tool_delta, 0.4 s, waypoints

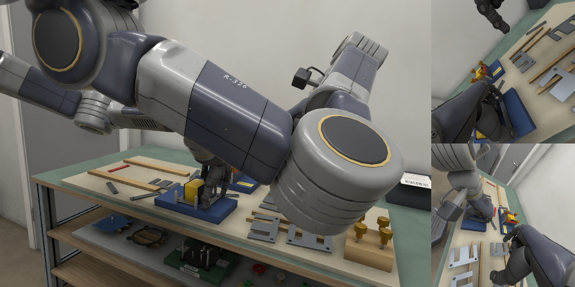R 165 164 580, 1 100 0, -53 0 85, 46, tips 15 5 124, 15 89 126, 6 44 74, -10 40 66, -21 39 60. L 12 279 624, -9 99 5, -47 0 -88, 48, tips 15 -4 125, 15 -90 126, 6 -44 74, -10 -41 64, -21 -39 59. Base. Camera 329, 1 23 97, 100 -4 0

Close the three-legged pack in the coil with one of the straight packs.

R500499501500500500501t500499500i499500500m500499500r500500500l501500499 L504500500500493500494t500498500i500503500m500501500r500500502l500501500 B499500500
